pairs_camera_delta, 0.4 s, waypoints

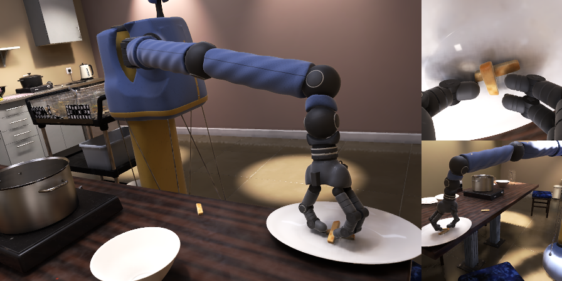R 287 219 806, 11 99 3, 59 -4 -81, 30, tips 0 -27 159, 15 26 160, -15 25 160. Camera 1251, -14 -95 -29

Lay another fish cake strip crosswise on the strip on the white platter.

position x=+1 y=-1 z=-1 rotation rx=+0.1 ry=-0.1 rz=+0.0 thumb thumb_x=+0 thumb_y=-1 thumb_z=+0 index index_x=+0 index_y=+0 index_z=+0 middle middle_x=+0 middle_y=+0 middle_z=+0
